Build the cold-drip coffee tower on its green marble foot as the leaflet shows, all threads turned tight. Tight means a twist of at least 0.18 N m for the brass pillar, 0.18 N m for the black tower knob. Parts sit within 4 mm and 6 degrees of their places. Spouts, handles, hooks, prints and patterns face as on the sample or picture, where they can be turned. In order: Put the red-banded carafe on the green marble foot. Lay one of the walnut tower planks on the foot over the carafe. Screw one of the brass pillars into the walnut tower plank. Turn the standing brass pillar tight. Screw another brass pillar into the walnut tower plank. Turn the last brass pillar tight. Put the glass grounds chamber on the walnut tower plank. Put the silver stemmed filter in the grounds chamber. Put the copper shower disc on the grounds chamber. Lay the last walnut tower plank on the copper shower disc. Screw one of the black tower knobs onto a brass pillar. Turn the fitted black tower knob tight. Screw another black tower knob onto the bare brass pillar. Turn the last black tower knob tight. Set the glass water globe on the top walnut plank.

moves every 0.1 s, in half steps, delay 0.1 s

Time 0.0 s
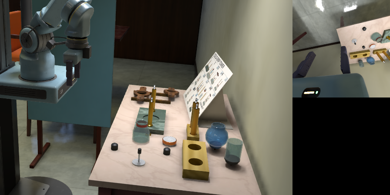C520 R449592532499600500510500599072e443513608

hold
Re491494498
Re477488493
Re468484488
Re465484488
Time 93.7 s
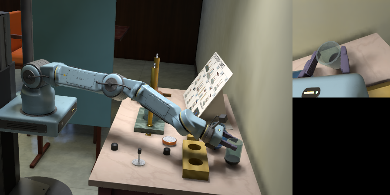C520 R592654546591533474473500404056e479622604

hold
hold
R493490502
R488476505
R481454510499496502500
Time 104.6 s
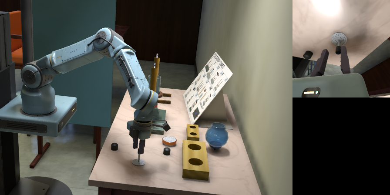C520 R505664546500600500551500414033e468579611

hold
hold
hold
R500502500500500500482
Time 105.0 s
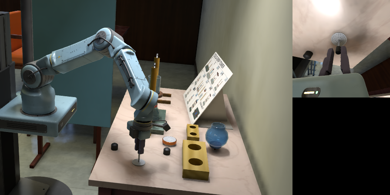C520 R505664546500600500551500414017e468579611

hold
hold
R500500500
hold
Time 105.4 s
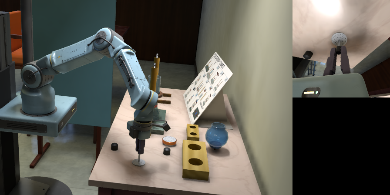C520 R505664546500600500551500414011e468579611

hold
hold
hold
R500488500
R499472502
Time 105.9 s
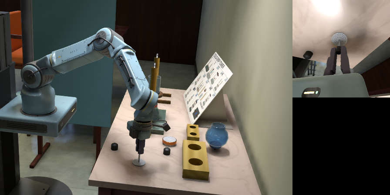C520 R505663546499600500551500414011e468578611

R491446511
R483428522
R474412536500502500500
R469408547
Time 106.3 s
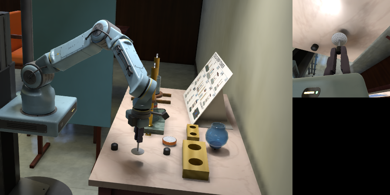C520 R503651549500600499550500414011e465572614

R467408556502502501500
R467410562502502501500
R470416567500504500500
R472416571
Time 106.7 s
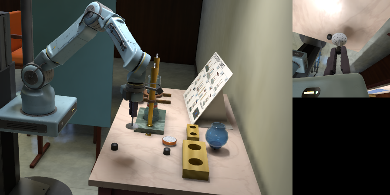C520 R496632561500600500549500413011e456556625

R475418574502502501500
R480420578502502501500
R486424583500504500500
R491428586500504500500
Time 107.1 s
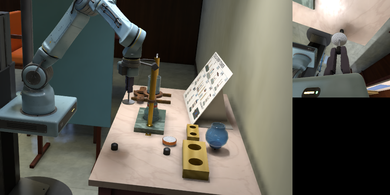C520 R491614578500600500547500412011e444544638

R497430588
R503436590502504501500
R512440596
R520448595500502500500
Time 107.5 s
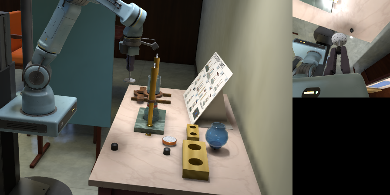C520 R491600597500600500545500411011e431536648

R530456596500502500500
R541462599500504500500
R552476599
R559490594500502500500
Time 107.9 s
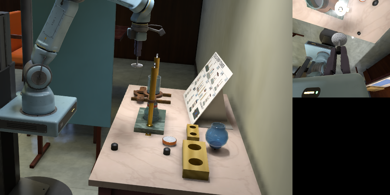C520 R499591618500600500543500410011e426534655

R567508588500502500500
R568524578
R561546561
R548560542
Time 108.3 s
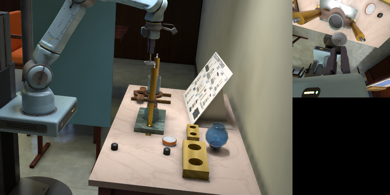C520 R513593636500600500542500409011e435539663

R527552518501502498500
R509538505
R500524500
R500516500
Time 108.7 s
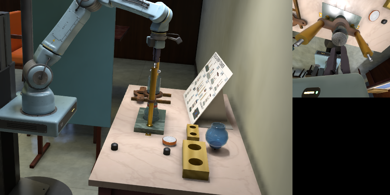C520 R518604640500600500541500409011e441543666

R499508502
R498504499
R498502499
hold
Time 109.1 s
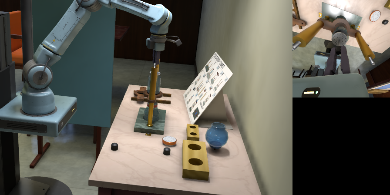C520 R518605640500600500541500409011e441544667

R500500500
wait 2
R501506498
R501514498500500503500
R500518497
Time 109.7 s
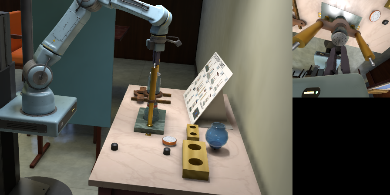C520 R518606639500600500541500409011e442544667

R498518499
R500522500
R502532501
R500540500
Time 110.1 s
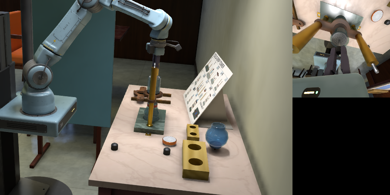C520 R518612639499600500541500409011e443545668

R500544500
R500546500
R500546500
R500538500
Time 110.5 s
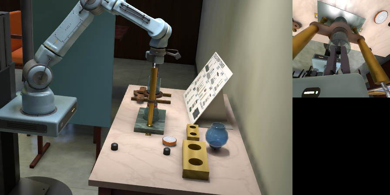C520 R518621639499600500541500409011e445547669

R500530500
R500518500
hold
hold
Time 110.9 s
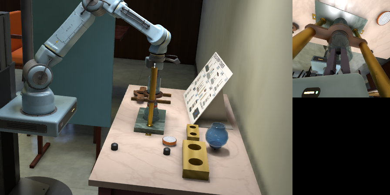C520 R518626639499600500541500409011e447548669

R501500498500500500510
R501498498500500500504
R500488497
R498474499
R498458499
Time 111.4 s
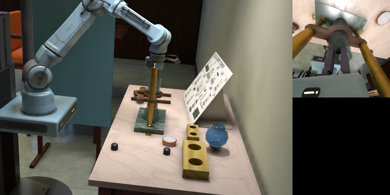C520 R518625639499600500541500409015e447548669

R494452498
R478454483
R455464466500500497540
R434472448502502494540
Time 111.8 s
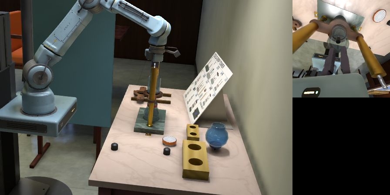C520 R516616637499600500541500409015e443545667

R422480434504502493540
R423492422502502491540
R429504417504502490531
R443518410505504488500
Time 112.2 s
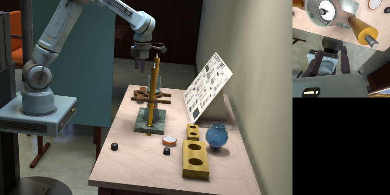C520 R498612622506600502540499408062e426534657

R458532405505504488500
R484548406505502488500
R508560412503502487500
R533568423503504487500
